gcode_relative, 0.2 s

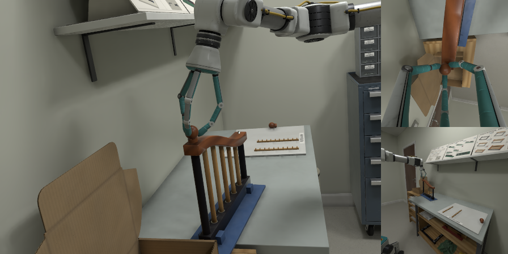R 788 -259 334, 34 4 -94, -42 90 -11, 26, tips 0 -18 198, 19 8 199, -17 11 199. Base. Camera 948 562 560, -18 -95 -25, -96 22 -14

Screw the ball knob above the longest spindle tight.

G91 G1 X-0.1 Y-0.5 Z0.2 A8.1 B2.8 C-24.2 S10.9
M100 (index) 0.1 0.9 0.0
